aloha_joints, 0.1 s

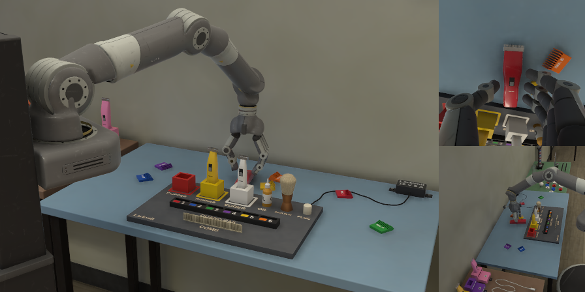R joints -4 72 16 57 -39 69 56, 740 130 61, -7 -5 -100, 60 -80 0, 50, tips 0 -37 176, 30 36 178, 0 35 178, -30 36 178. Torso joints 867. Base. Camera -419 -1117 732, 60 72 -33, 77 -64 0
[-0.072, 1.250, 0.272, 0.991, -0.679, 1.197, 0.970, 0.33, 0.000, -0.037, 0.176, 0.030, 0.036, 0.178, 0.000, 0.035, 0.178, -0.030, 0.036, 0.178, 0.867, 0.000, 0.000, 0.000]

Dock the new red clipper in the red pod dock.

[-0.076, 1.286, 0.267, 0.963, -0.674, 1.192, 0.972, 0.32, 0.000, -0.037, 0.176, 0.030, 0.036, 0.178, 0.000, 0.036, 0.178, -0.030, 0.036, 0.178, 0.867, 0.000, 0.000, 0.000]
